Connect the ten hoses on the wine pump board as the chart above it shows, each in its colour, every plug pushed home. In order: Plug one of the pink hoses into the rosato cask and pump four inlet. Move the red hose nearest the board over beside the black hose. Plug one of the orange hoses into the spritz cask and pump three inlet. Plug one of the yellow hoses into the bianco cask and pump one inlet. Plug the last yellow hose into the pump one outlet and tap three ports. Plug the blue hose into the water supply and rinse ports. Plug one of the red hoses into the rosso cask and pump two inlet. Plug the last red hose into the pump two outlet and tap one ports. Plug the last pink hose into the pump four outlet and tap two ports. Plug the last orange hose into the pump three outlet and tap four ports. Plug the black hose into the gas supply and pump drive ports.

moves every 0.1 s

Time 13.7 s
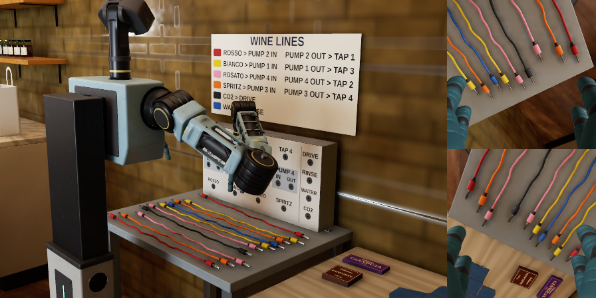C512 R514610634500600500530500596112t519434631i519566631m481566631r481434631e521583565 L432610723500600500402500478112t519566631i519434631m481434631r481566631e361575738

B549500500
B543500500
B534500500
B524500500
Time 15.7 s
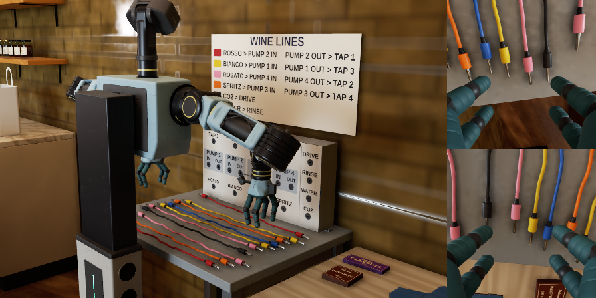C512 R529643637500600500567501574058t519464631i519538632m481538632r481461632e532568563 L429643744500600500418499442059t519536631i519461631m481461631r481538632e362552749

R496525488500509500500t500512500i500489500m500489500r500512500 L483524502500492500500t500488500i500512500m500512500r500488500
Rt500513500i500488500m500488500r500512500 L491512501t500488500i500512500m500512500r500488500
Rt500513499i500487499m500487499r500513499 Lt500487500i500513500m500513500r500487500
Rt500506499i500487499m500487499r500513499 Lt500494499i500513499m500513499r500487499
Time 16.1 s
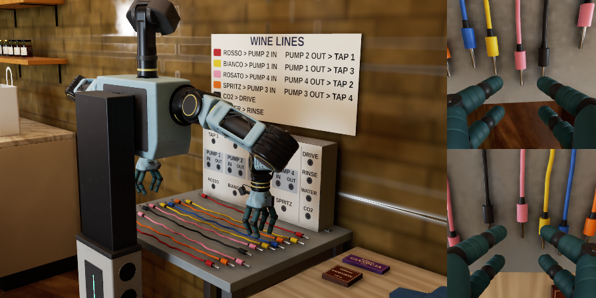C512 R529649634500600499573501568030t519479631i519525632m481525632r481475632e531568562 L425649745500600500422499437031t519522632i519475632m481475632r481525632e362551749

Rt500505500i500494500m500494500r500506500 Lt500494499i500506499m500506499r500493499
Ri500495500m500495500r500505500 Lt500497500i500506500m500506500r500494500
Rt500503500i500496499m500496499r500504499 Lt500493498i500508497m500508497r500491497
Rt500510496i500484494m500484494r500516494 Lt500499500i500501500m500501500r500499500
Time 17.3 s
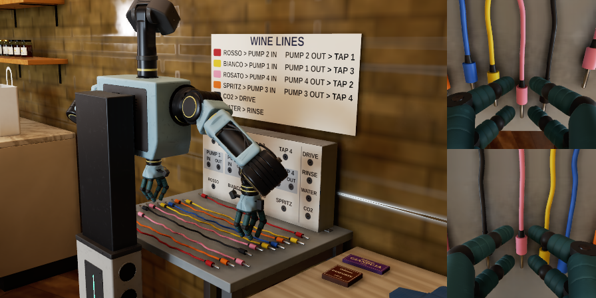C512 R521655642500600500573500568014t519485631i519515631m481515631r481484631e525586567 L433655736500600500426500432015t519515631i519485631m481485631r481515631e363572745

R488516511 L512517486
R492516507 L507518491
R495515504 L503516495
R497512501 L500513497
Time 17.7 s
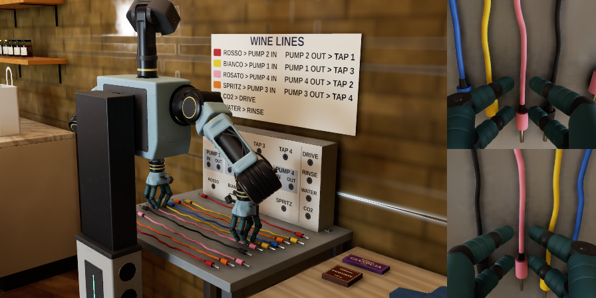C512 R518661645500600500573500568014t519485631i519515631m481515631r481484631e522592570 L437661733500600500427500432015t519515631i519485631m481485631r481515631e365580742

R499508500 L499508498
L499504499
hold
hold
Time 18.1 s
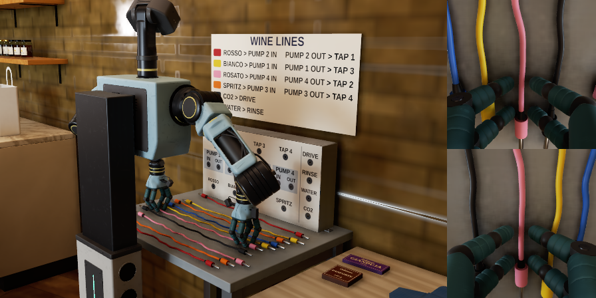C512 R518663646500600500573500568014t519485631i519515631m481515631r481484631e522593571 L437663732500600500426500432015t519515631i519485631m481485631r481515631e365582742

R499500499t500506500i500496500m500496500r500505500 Lt500495500i500504500m500504500r500496500
hold
Rt500506500i500495500m500495500r500505500 Lt500495500i500504500m500504500r500496500
Rt500506500i500495500m500495500r500505500 Lt500495500i500504500m500504500r500496500
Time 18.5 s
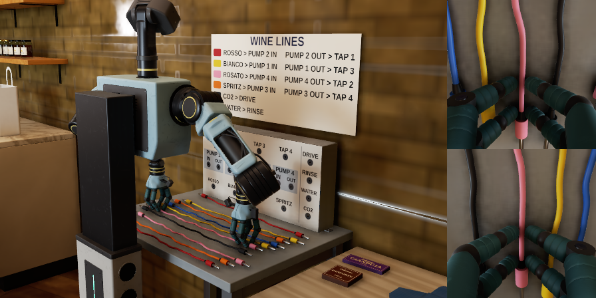C512 R518663646500600500573500568004t519491631i519511631m481511631r481489631e522593571 L437663732500600500427500432006t519510631i519488631m481489631r481512631e365582742

Rt500506500i500496500m500495500r500505500 Lt500495500i500504500m500504500r500496500
Rt500506500i500495500m500501500r500500499 Lt500495500i500504500m500499500r500495500
Rt500507499i500494499r500500499 Lt500495500i500505500m500499500r500501500
Ri500493499m500500499 Lt500494500i500506500
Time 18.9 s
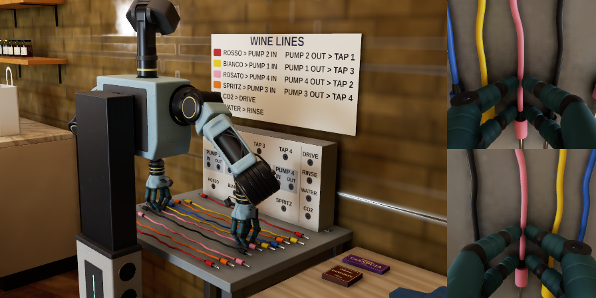C512 R518663646500600500573500569001t519493633i519511632m481512632r481489631e522593571 L437663732500600500427500432002t519507632i519489632m481488631r481510632e365581742

Rt500506497i500494497m500494498r500505498 L500500500t500493499i500507499
Rt500510495i500487494m500488496r500511496 Lt500495498i500506498m500504499r500495499
Rt500514493i500481491m500483493r500516493 Lt500491495i500513494m500511496r500488496
Rt500515492i500480490m500482492r500517492 Lt500486493i500519491m500517493r500482493
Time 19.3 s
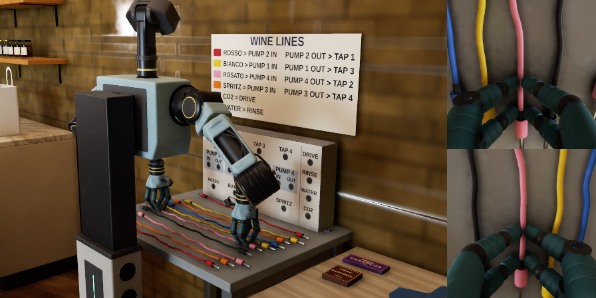C512 R518663646500600500573500569000t518494633i519510632m481509631r481491631e522593571 L437663732501600500426500432001t519507633i519490632m481490631r481509631e365581742

Rm500483492 Lt500485493i500520490m500518492r500482492
Rt500511495i500485494m500488495r500512496 Lm500517492
Rt500508496i500490496m500492497r500508497
hold
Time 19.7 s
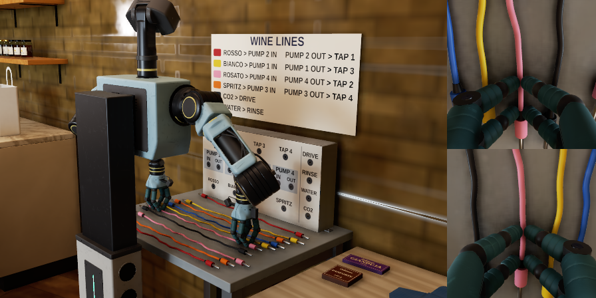C512 R518663646500600500573500568001t519494632i519510632m481510631r481491631e522593571 L437663732500600500426500432000t519507633i519491632m481490631r481509631e365581742

hold
R500493500 L500493499
R500485501 L501485499
R500473503500497500500 L504474497500503500500t500487493i500518491m500515493r500485493
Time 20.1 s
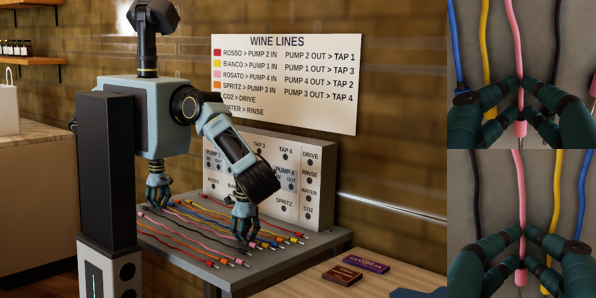C512 R518660646500600500573500569001t519493632i519510632m481510631r481491631e522592570 L437660732501600500426501432000t519507633i519491632m481490631r481508631e365581742

R499466505500494500500 L509466494500507500500t500490495i500513494m500510496r500490496
R500461510500487500500t500509496i500489495m500491496 L516462488500513501500t500491496i500512495m500509497r500491496
R500461514500481500500t500510495i500487494m500489495r500510495 L523461484500518501500t500489495i500513494m500511495r500489495
R501462517500477500500t500511495i500485494m500487495r500512495 L528462481500522500500i500515493m500512494r500487494
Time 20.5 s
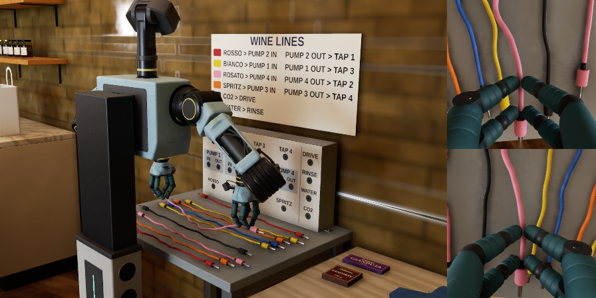C512 R518647649501600501562499579000t519494632i519510632m481510631r481491631e525591572 L442648729500600500417500444000t519507632i519490632m481490631r481509631e368581744

R502463518500476500500t500512494i500484492m500486493r500513494 L530463480500524500500t500487494i500517492m500514494r500486493
R502465518500476500500t500513494i500482492m500484493r500515493 L531465480500525500500t500486493i500518491m500515493r500484492
R502467518500476500500t500514493i500481491m500483492r500516492 L531468480501525500500t500485493i500520490m500517492r500483491
R501470517500476500500i500482492m500484493r500515493 L531472480501525500500
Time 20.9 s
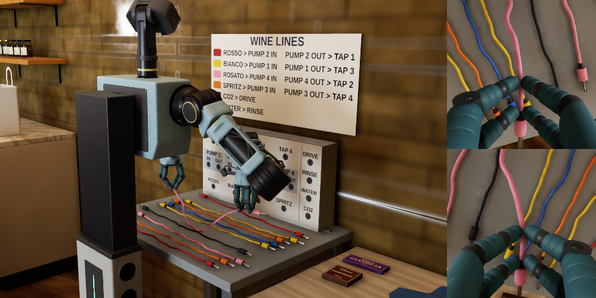C512 R519636656501600501538499593000t519494632i519510632m481509631r481491631e530592579 L453637723500600501405501469000t519507632i519491632m481490631r481508631e378589745

R501473517500475499500t500509496i500489495m500491496r500509496e516498524 L532476481501524499500e546514507
R501476517501475499500e521489522 L532480481500524499500e548504512
R501478516501475499500e523483521 L533483482500523499500e548495516
R501481516502476500500t500510496i500487495m500489496r500510496e520485518 L533486482500523498500e548490516
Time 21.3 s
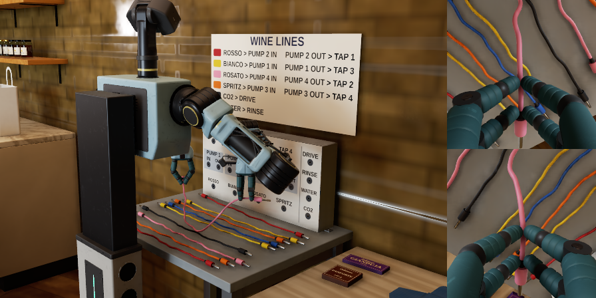C512 R519629661502600501513498599000t519494632i519510632m481510631r481491631e536590587 L462631717501600501400501492000t519507632i519491632m481490631r481508631e394592748

R501483515502476500500t500511495i500486494m500488495r500511495e514490517 L533489482500523498500e546486515
R501486515502476500500t500509496i500489495m500491496r500508496e514489516 L534493482500523497500e544486511
R500488515502476499500e512488515 L534495482500523497500e541491504
R501489515503476499500i500488495m500490496r500509496 L535497483500523497500
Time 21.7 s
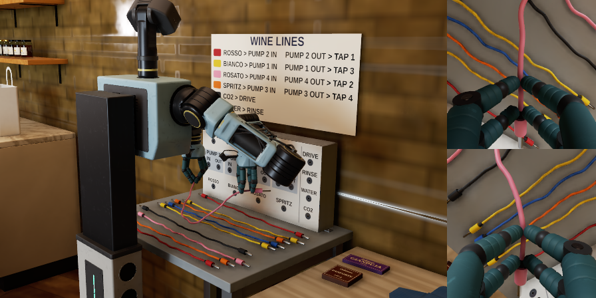C512 R520624666501600504486497599000t519494632i519510632m481510631r481491631e541586593 L474628712504600501402503519000t519507632i519491632m481490631r481508631e409588752

R501490515503476500500t500510495i500486494m500489495r500511495 L534498483500523497500
R501490515503476500500t500511495i500485494m500487495r500512495 L535499483500523497500
R501491516503476500500t500512495i500484493m500486494r500513495 L535500484499523497500
R502491517503476500500t500512494r500514494 L536502485499523497500
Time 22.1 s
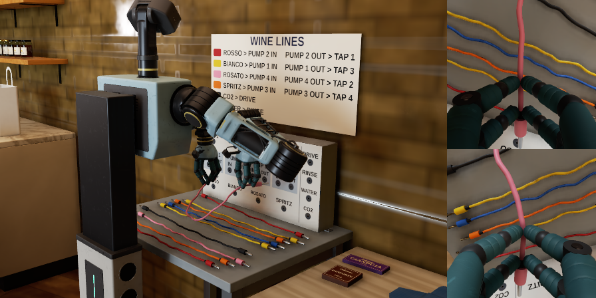C512 R520621672500600507456493590000t519494632i519510632m481509631r481491631e543584597 L487628706506600499412506547000t519507632i519491632m481490631r481508631e421588749

R504492518503476500500t500509496i500489495m500491496r500509496 L537504486499523496500
R507495521503476500500 L541510489499522496500
R511499524503478501500 L543518493499521497500
R515506526503483501500 L541529501499517497500
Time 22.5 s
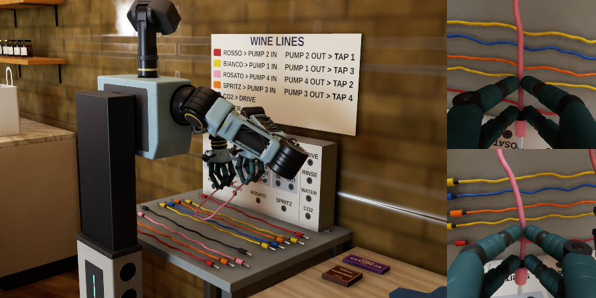C512 R523619679497599510434490575000t519494632i519510632m481510631r481491631e544583601 L501632702508600496427509567000t519507632i519491632m481490631r481508631e431587745

R519512527502488500500r500508497 L537539509499511498500
R521517526 L532545516500506498500e510510486
R521520525 L527545519500502498500
R518520522 L521538519
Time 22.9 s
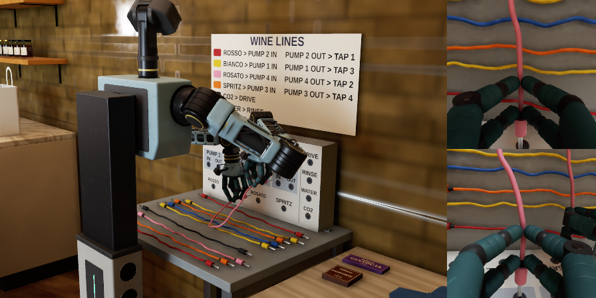C512 R530625688495599510428490569000t519494632i519510632m481510631r481491631e544585607 L512646707509599495432510573000t519507632i519491632m481490631r481508631e437590741

R515518517 L517528516
R509512511 L510516510
hold
hold
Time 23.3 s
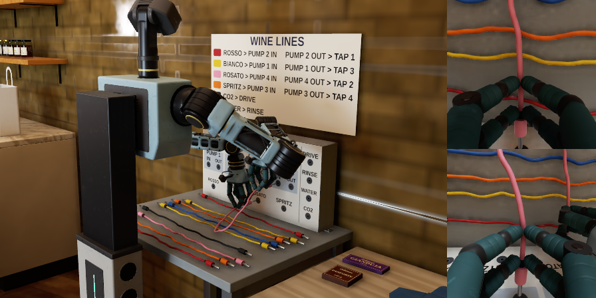C512 R534629692496599511428490569000t519494632i519510632m481510631r481491631e543586610 L516652710510599495432510573000t519507632i519491632m481490631r481508631e439591738

Lt500489495i500515494m500512495r500487495
Rt500508496i500490496m500491496 Lt500491496i500511496m500508497r500492497
hold
hold
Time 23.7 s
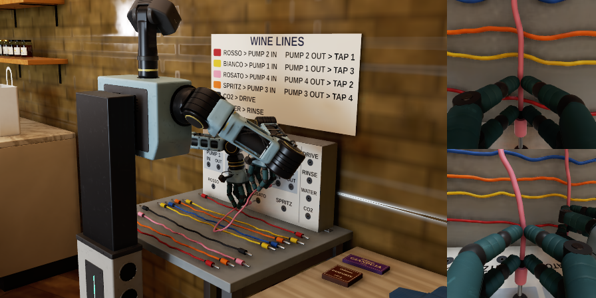C512 R534629692496599511428490569000t519494632i519510632m481510631r481491631e543586610 L516652710510599495432510573000t519507632i519490632m481490631r481509631e438591738

hold
L498500501
hold
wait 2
R502499504 L502498503499500501500
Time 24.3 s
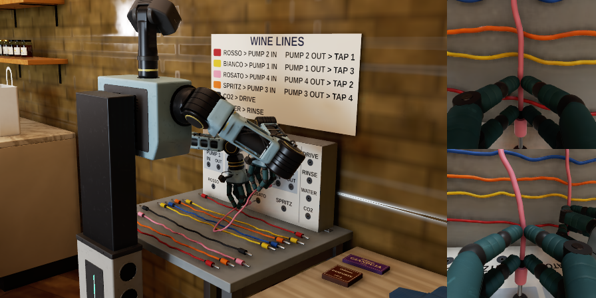C512 R534629692496599511428490569000t519494632i519510632m481510631r481491631e543586610 L516652711510599495432510572000t519507632i519490632m481490631r481509631e438591738

R504499507 L506498506
R506500509 L508499508499499501500
R507502508 L508501508499499501500
R507502508 L507501508
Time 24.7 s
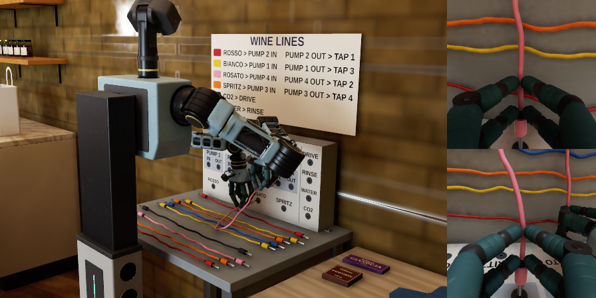C512 R536629694496599511428490569000t519494632i519510632m481510631r481491631e543586613 L518652713509599494431510572000t519507632i519490632m481490631r481509631e440590738

R506500507 L506500507
R504499505 L504499505
hold
L500499501
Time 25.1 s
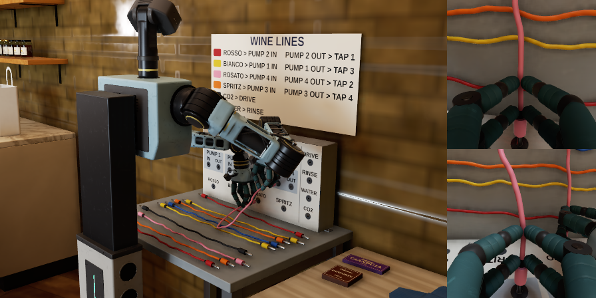C512 R538630696496599511428490569000t519494632i519510632m481510631r481491631e543585614 L520652715508599494431510572000t519507632i519490632m481490631r481509631e442589737

hold
hold
R504500504 L504500504
R508502508500501500500 L509502508
R512502512 L513502512
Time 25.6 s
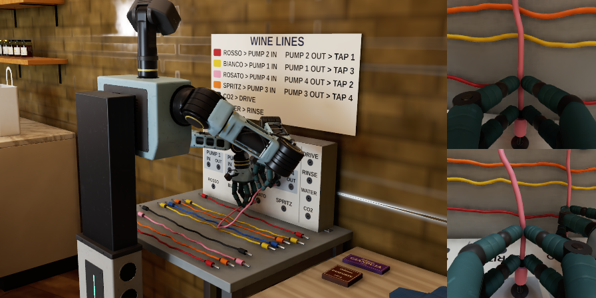C512 R538630697496599511428490569000t519494632i519510632m481510631r481491631e543585615 L521652715508599494431510572000t519507632i519490632m481490631r481509631e443589736

R515503515t500509496i500489495 L515503515500501499500t500490496i500513495m500510496r500490496
R515503515i500490496 L516502516t500489495i500515494m500512495r500488495
R516502516i500489495 L516502517t500488494i500516492m500513494r500486493
R516503515 L516503516t500487493i500518491m500515493r500484492
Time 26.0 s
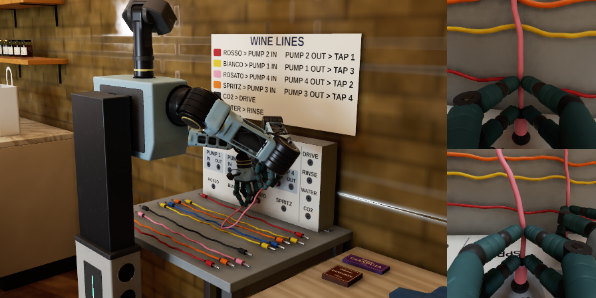C512 R540630699496599510429490570000t519494632i519510632m481510631r481491631e543585619 L523652717509599493432511573000t519507632i519491632m481490631r481509631e446588734

Lt500486493i500519490m500516492r500483491
Li500520490m500517492r500482491
Rt500510496i500488495m500489496r500510496
Rt500509496m500491496r500509496
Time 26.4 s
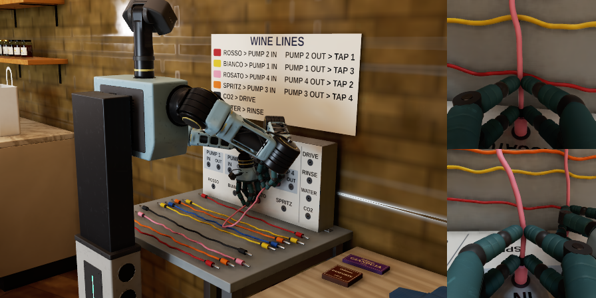C512 R542630700496599510429490570000t519494632i519510632m481510631r481491631e543585620 L525652719508599493432511572000t519507632i519491632m481490631r481509631e447587734

Rm500490496
Rt500510495i500486494m500488495r500511495
R506502507t500508496i500488495m500490496r500509496 L506502507t500488493i500517491m500514493r500484492
R503501504t500501498i500495497m500496498r500503498 L503501504t500496496i500508495m500507496r500493496
R500500501t500493499i500503499m500503500r500496500 L501500502500500500500t500505498i500498498m500497499r500503499
R498499499500500500500t500491499i500506499m500506500r500494500 L498499499t500508499i500494499m500494500r500506500
